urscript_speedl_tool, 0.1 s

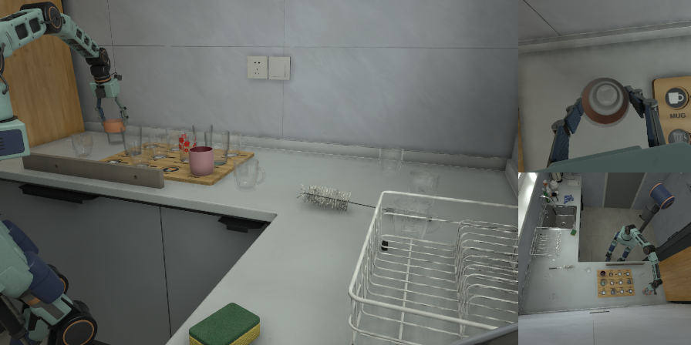R -613 350 1754, 5 96 26, 98 0 -20, 88. Base. Camera 447, 0 31 95, 100 1 0

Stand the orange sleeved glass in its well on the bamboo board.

speedl(in_tool([0.017, 0.000, -0.057, 0.00, 0.00, 0.00]), a=5)
rq_move(126)
set_base([0.000, 0.000, 0.00])
